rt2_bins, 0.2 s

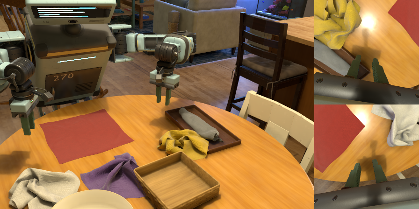R 498 -275 136, 1 0 -100, 87 -50 1, 30. L 517 244 137, 1 0 -100, -87 -49 -1, 30. Base. Camera 1469 -377 717, -75 47 -47, 51 86 5

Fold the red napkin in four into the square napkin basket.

0 128 128 128 128 128 128 184 128 128 128 128 128 128 186 128 107 128
